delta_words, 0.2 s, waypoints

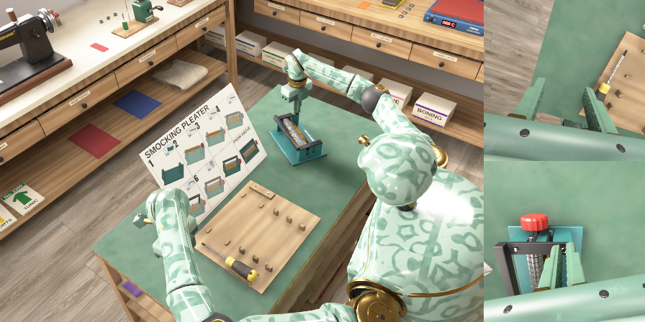R 164 1007 1250, 1 100 0, 81 -1 59, 8. L -183 913 561, 0 100 0, 49 0 87, 52. Base. Camera 1097, -3 71 70, 100 4 0

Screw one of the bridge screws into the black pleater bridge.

R left 1 up 1 cw 1 close 8 L right 0 B500500500
